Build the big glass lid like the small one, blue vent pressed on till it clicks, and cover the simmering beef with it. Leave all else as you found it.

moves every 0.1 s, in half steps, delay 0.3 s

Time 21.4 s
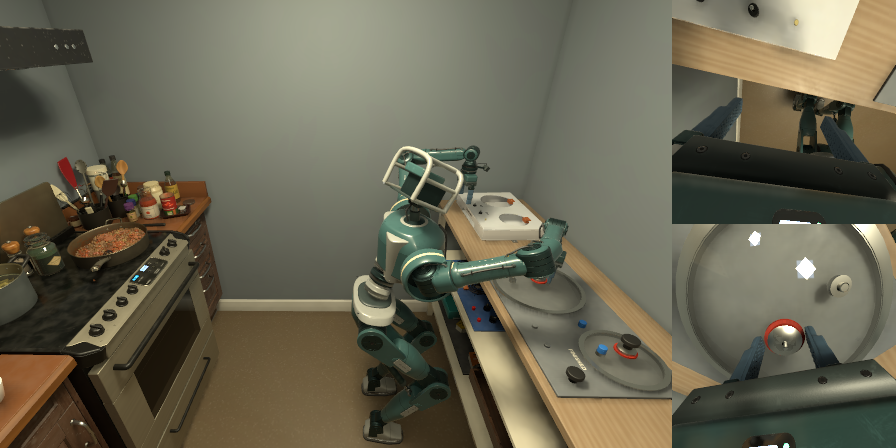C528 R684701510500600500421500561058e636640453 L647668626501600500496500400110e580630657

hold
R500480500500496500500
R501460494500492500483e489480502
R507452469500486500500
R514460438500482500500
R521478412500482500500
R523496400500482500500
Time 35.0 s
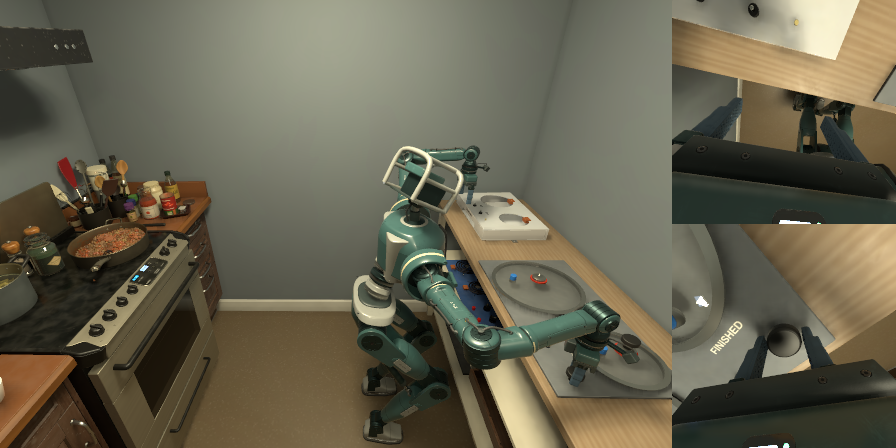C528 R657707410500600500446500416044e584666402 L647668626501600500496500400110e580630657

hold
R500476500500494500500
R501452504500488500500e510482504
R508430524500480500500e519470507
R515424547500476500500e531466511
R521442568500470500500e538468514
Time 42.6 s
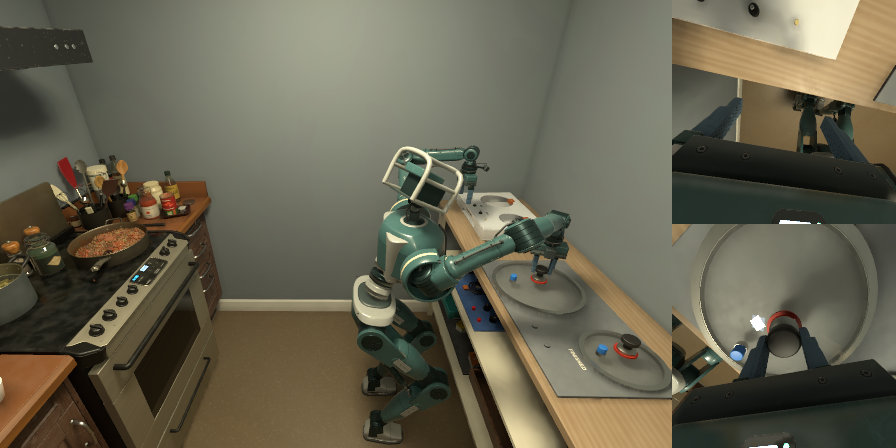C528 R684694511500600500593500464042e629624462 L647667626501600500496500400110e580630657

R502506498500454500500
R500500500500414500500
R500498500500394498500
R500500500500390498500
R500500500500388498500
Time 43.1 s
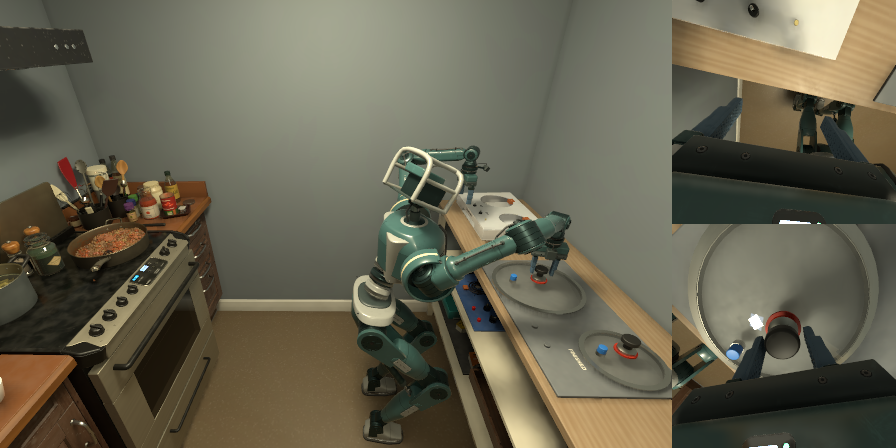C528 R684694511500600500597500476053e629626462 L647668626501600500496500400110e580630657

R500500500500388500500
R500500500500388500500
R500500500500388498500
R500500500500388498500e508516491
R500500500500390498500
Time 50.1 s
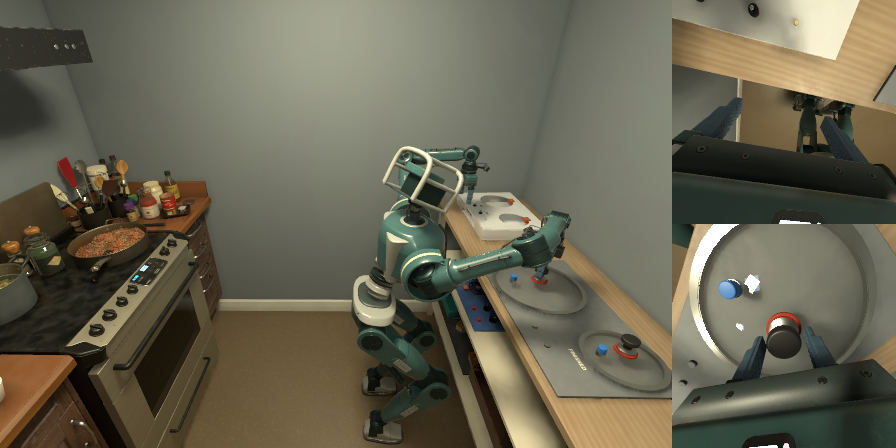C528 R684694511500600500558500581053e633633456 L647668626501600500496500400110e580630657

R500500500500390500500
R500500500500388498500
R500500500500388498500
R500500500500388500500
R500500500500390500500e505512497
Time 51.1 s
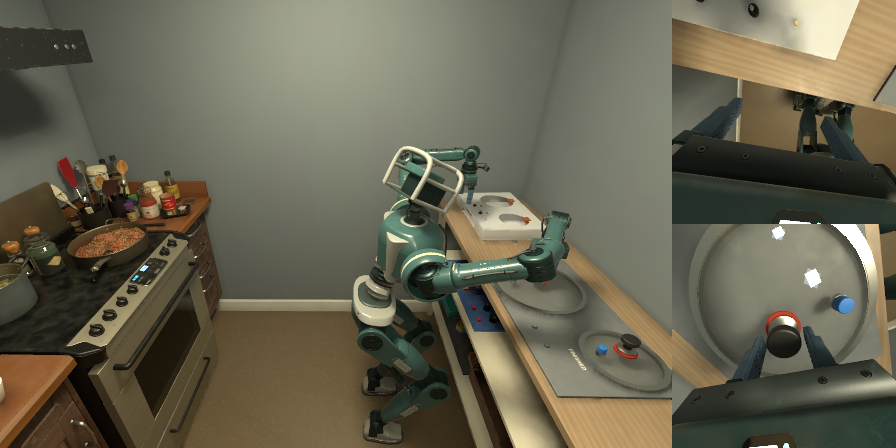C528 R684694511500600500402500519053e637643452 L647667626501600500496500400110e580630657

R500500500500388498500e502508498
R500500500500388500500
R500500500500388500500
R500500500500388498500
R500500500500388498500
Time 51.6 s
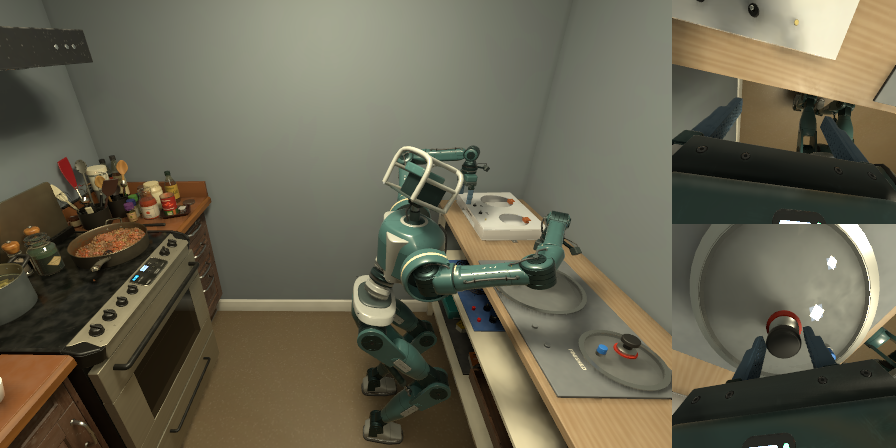C528 R684694511500600500432500427053e639648452 L647668626501600500496500400110e580630657

R500500500500388498500
R500502500500396500480e502506500
R500502500498434500500
R500500502498484500500
R500500500500542500500
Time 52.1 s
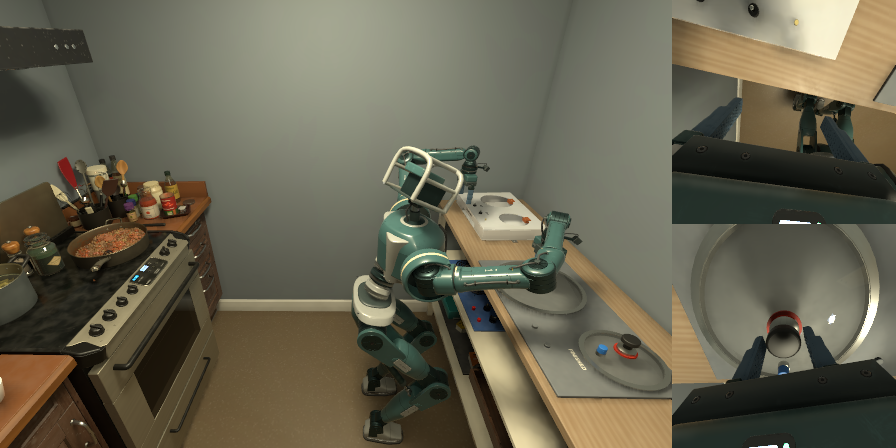C528 R684694511500600500525500403053e640651451 L647668626501600500496500400110e580630657

R500500500500586500500
R500500500500608500500
R500500500500612500500
R500500500500612502500
R500500500500612502500e493482503
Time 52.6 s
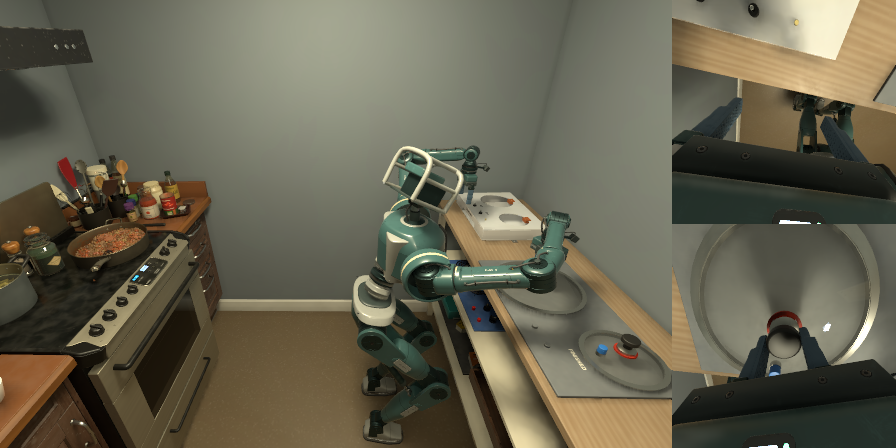C528 R684694511500600500524500403042e640651452 L647668626501600500496500400110e580630657

R500500500500612502500
R500500500500612502500
R500500500500612502500
R500500500500612502500
R500500500502612502500
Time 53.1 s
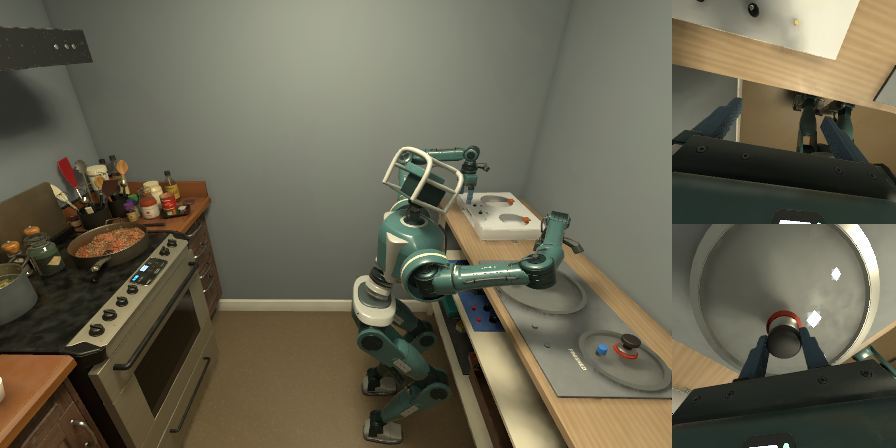C528 R684694511500600500431500428042e639647452 L647668626501600500496500400110e580630657

R500500500502614502500e493480503
R500500500502612502500
R500500500502612502500
R500500500502612502500
R500500500502612502500
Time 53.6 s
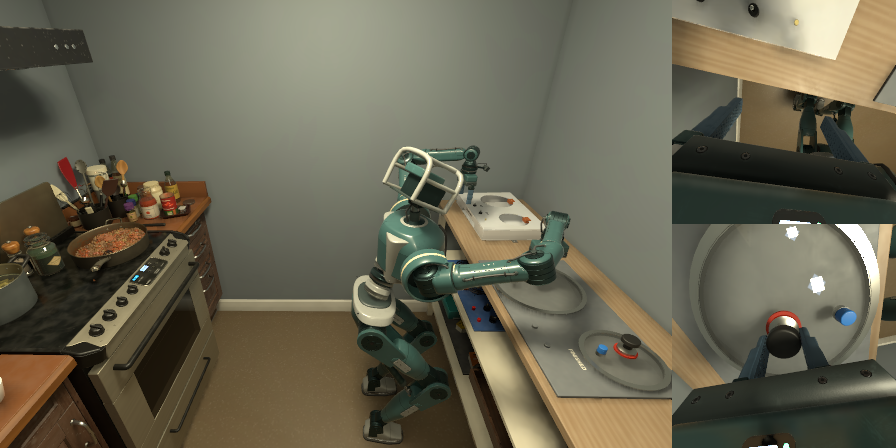C528 R684694511501600500402501520042e637644452 L647667626501600500496500400110e580630657

R500500500502612502500e491480507
R500500500504612503500
R500500500504612503500
R500500500504612503500
R500500500504612501500
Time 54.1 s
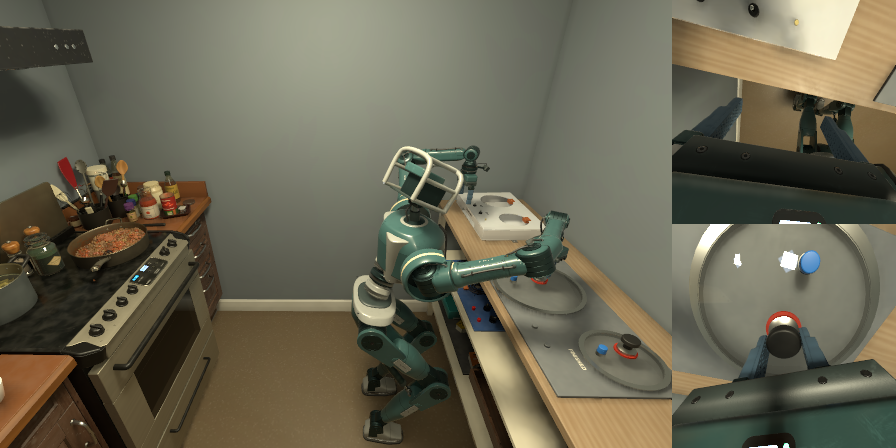C528 R684694511501600499464501593042e636639454 L647668626501600500496500400110e580630657

R500500500504612501500e489476506
R500500500502612500500
R500500500502612498500
R500500500502612498500
R500500500500612498500
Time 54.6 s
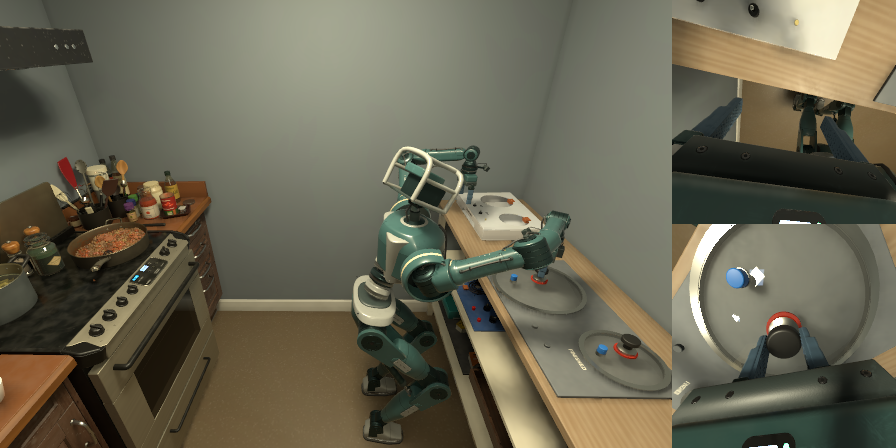C528 R684694511499600499560501580042e634634457 L647668626501600500496500400110e580630657

R500498500500612498500
R500498500500604498500
R500498500500568498500
hold
hold
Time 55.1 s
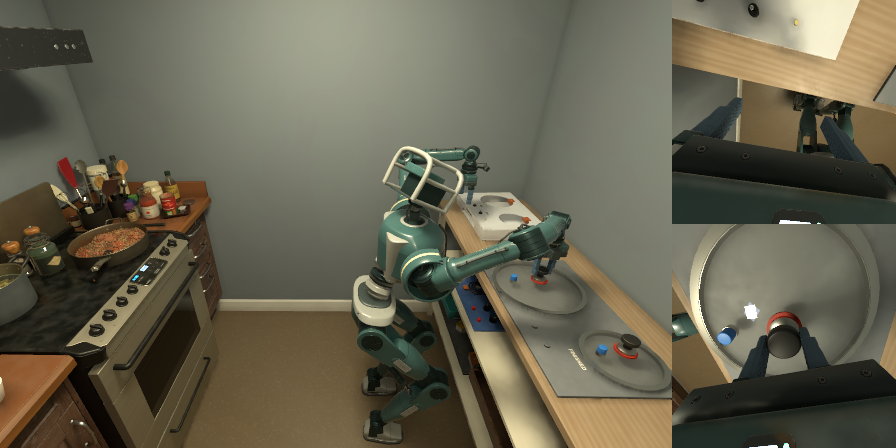C528 R684694511499600500600501493042e631628460 L647668626501600500496500400110e580630657

R500498500500500500500
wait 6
R500496500
hold
hold
R500496500500498500511 L507492507505502495500
R500496500500490498500 L516480515510504487500
R500498500500454500500 L525468522518504479500
R498502500500414500500e508514491 L532460528523506473500
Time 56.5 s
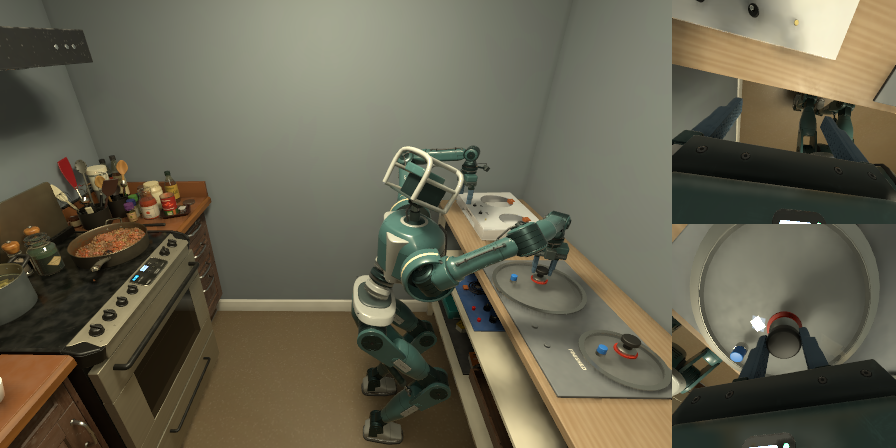C528 R684694511500600500593500463042e630626461 L647668626501600500496500400110e580630657

R500502500500392500500 L536456530525508470500
R500500500500388498500 L536452530525508470500
R500500500500388498500 L533446532525506470500
R500502500498388498500 L531438534527504470500
R500502500498388500500 L527434535527502470500
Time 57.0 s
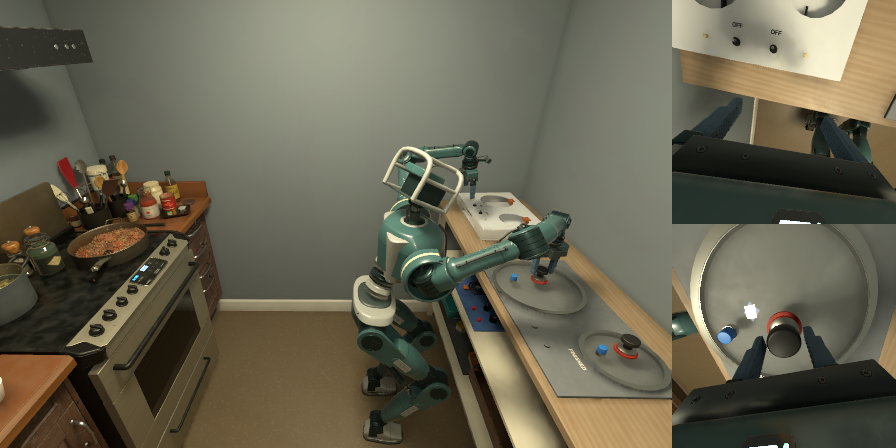C528 R684694511500600500599500514053e631629459 L653659632520597515493516402110e578628655

R498500500500388500500 L525430534527502472500
R500500500500388500500 L520428536527502472500
R500500500500388498500e507516493 L518426535527500472500
R500500500500388498500 L512422536527498470500
R500500500500388500500 L506418537529496472500
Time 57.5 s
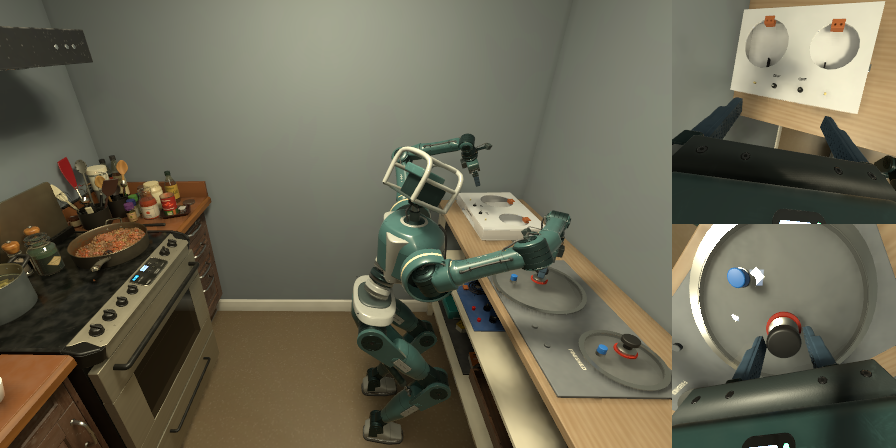C528 R684694511500600500541500591053e634635455 L661643640545582535497540409110e574625653

R500502500500388500500 L502412537529494472500
R500500500500390500500 L500412536527492472500
R498500500500388498500e505512495 L492412535527492472500
R500500500500388498500 L484410538527490472500
R500500500500388498500 L478408537525488472500
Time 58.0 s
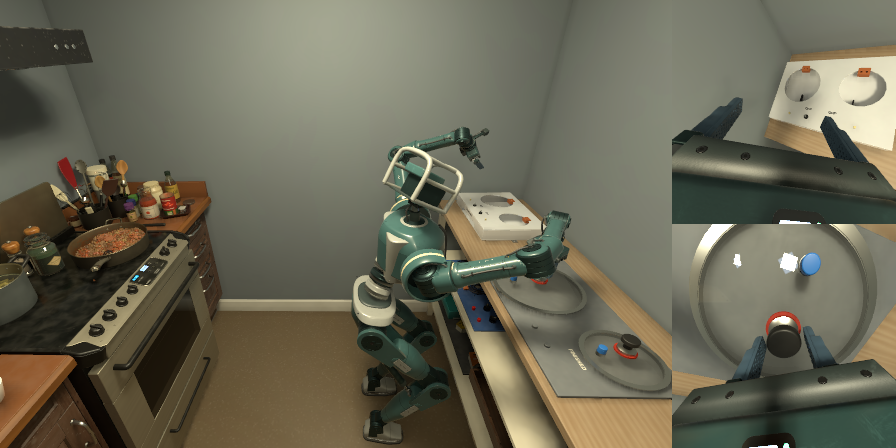C528 R684694511500600500444500583053e636641453 L664622650561557554512561422110e570623651

R500500500500388500500 L474408536525486472500
R500500500500388500500 L468410535523484471500
R500500500500388500500e504512499 L462410536523484471500
R500500500500388498500 L455412537521482471500
R500500500500388498500 L451416537521482471500
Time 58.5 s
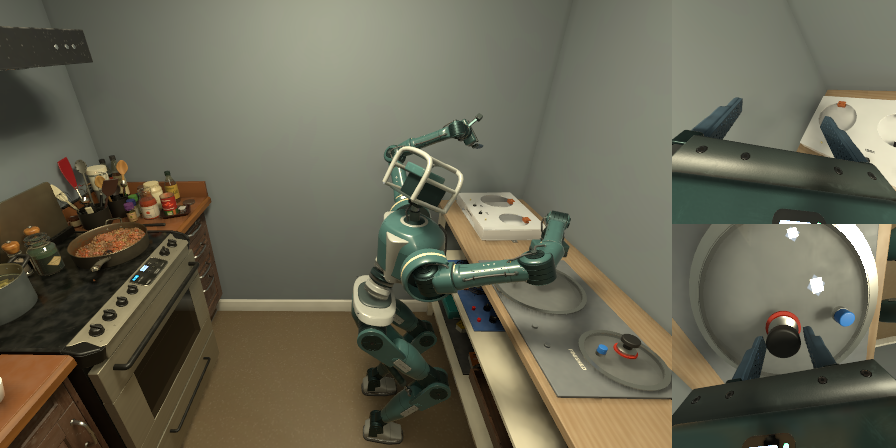C528 R684694511500600500400500498053e638645452 L659599659566526570536571439110e564621649

R500502500500388500500 L447418536521480471500
R500500500500388500500 L444420533519480471500e491506503
R500500502500388498500 L436426532517478470500e498512510
R500500500500388498500 L432432533515478470500
R500500500498388500500e502504502 L430434533515478470500
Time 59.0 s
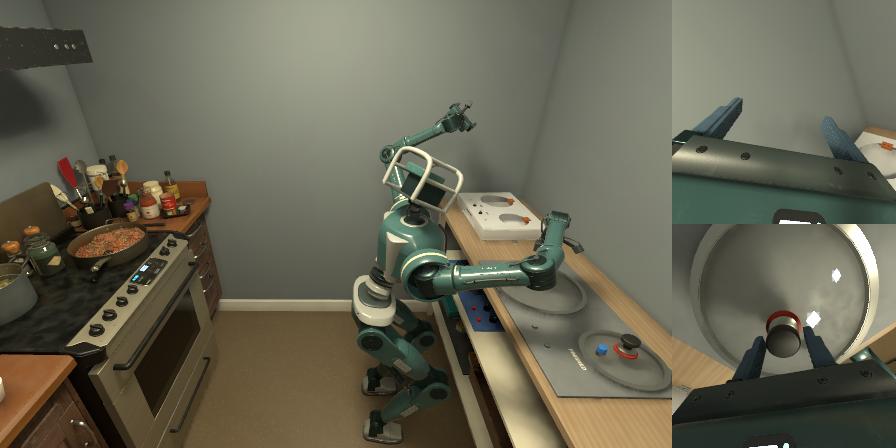C528 R684694511500600500449500414053e639649451 L647576669556496583563567461110e559621648

R500500500498396500480 L428434531515476472500
R500500500500434498500 L422442528513476472500
R500502500500482500500 L421452525511476469500
R500502500500542500500 L421458525511476469500
R500502500500586502500 L421460525511476469500
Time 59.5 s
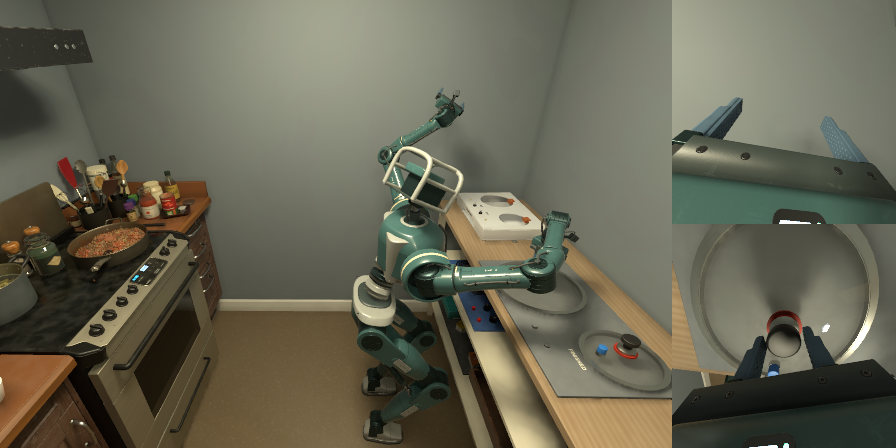C528 R684694511500600500543500410047e640651452 L629558678534472590584552484110e557622648

R500502500500608502500 L419464523511476469500
R500502500500612500500 L419470521511476469500
R500502500500612500500e494484499 L420476519509478469500
R500502500500612500500 L422484518509478471500
R500502498502612500500 L420486515509476471500
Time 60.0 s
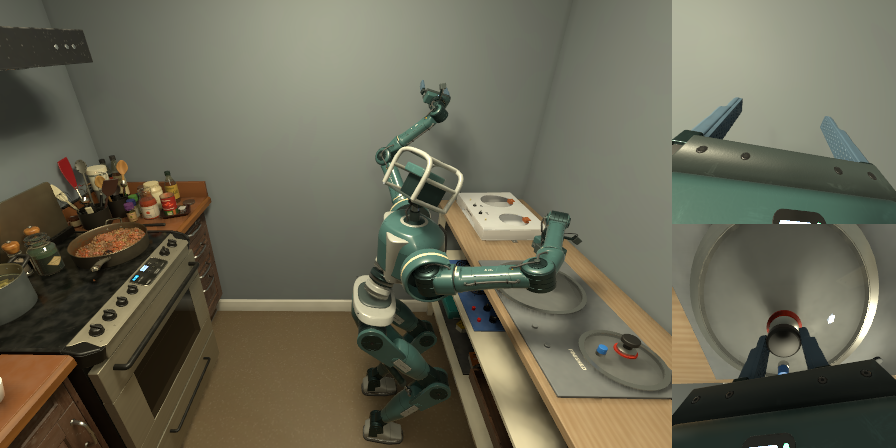C528 R684694511500600500505500400042e640651452 L608547685504457590596527508110e554623648

R500502498502612502500 L421488513509476469500
R500502498500612502500 L423492510511476469500
R500502498500614502500e493482503 L428500508511476469500e494504499
R500502498500614502500 L432506507511476469500e494504499
R498502498500612502500 L431508503511476469500e496504501
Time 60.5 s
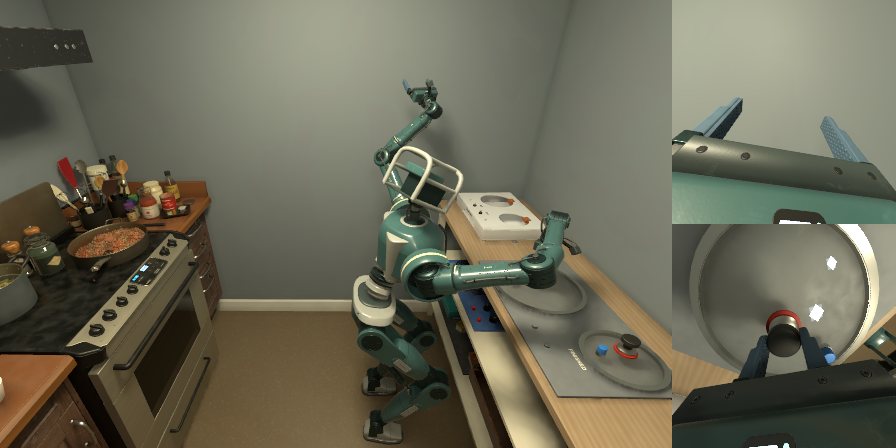C528 R684694511500600500419500442041e639647452 L587542689473453584596499529110e553624649

R498502498500612502500 L431510503513476472500e497504504
R498502498500612502500 L433512503513476472500
R498502498499612504500 L439518500513476472500
R498502498501612504500 L448524495515476472500
R498502498501612504500 L452528494516476474500
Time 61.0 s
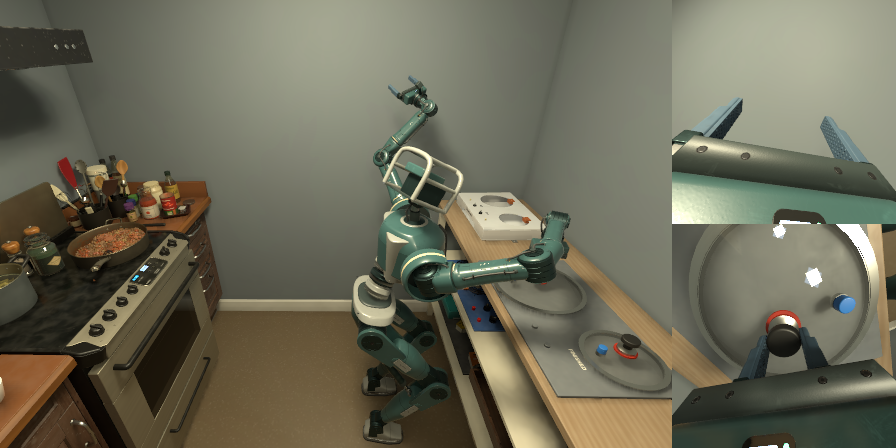C528 R684694511501600500407501538041e637643453 L569544691444457570583470547110e552625649

R498502500502612502500e491480505 L453528492516476474500
R498502500502614502500 L457526493514478476500
R498502500504614503500 L463524494511480480500
R498502500504612503500 L472518495509486485500
R498500500504612501500 L482510497506492491500
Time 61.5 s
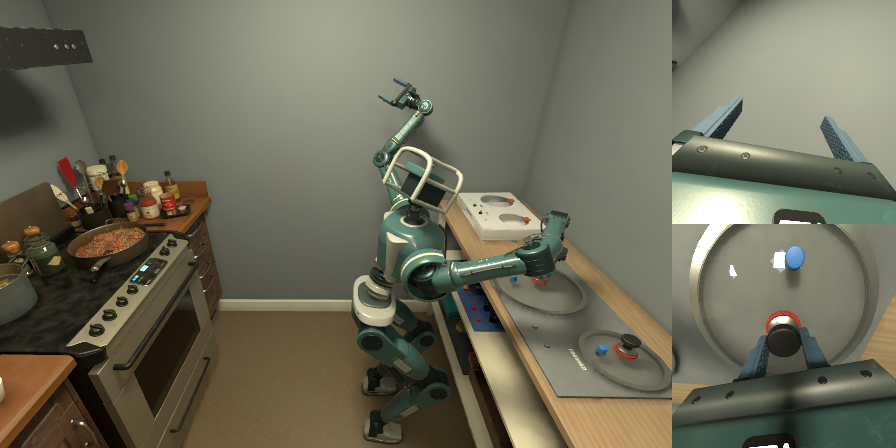C528 R684694511501600499482501598041e636638454 L554550690421466550560445558110e552627651

R498500500502612500500e487474508 L492504499
R498500502502612500500 L498502500500498498500
R498500502502612500500
R500500502500612500500
R500500502500612500500
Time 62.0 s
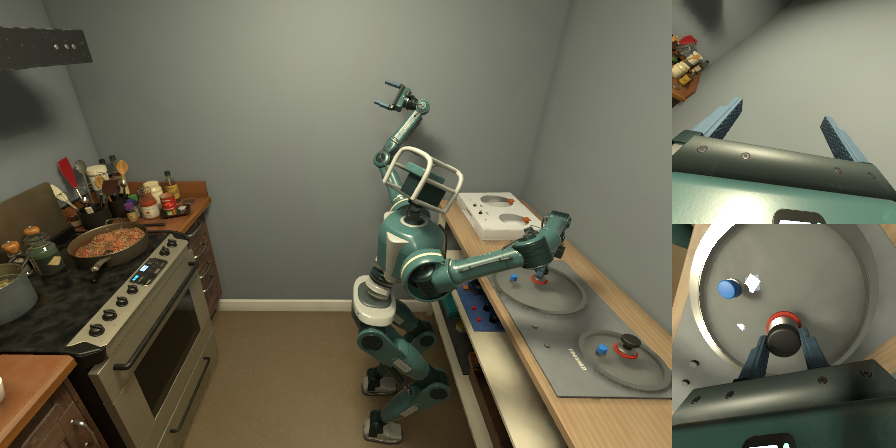C528 R684694511500600499574501567041e633633457 L548554690412472539547435559110e553628652

R500500500500604500500
R500500500500568500500
hold
hold
hold
